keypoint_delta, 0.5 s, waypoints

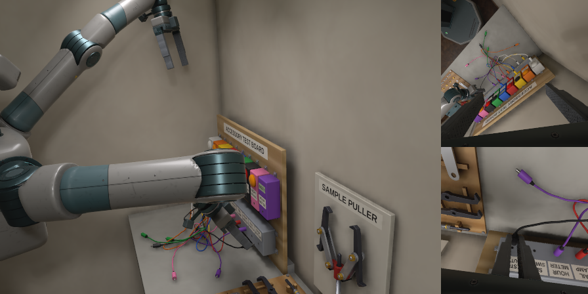R 41 621 1033, 54 82 18, -32 0 95, 12. L -162 87 1396, 22 97 -7, 28 0 96, 128. Base. Camera 1572, -2 28 96, 100 6 0

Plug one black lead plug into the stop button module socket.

R509501501496500511503500488 L501500498499499501499499501 B500500500
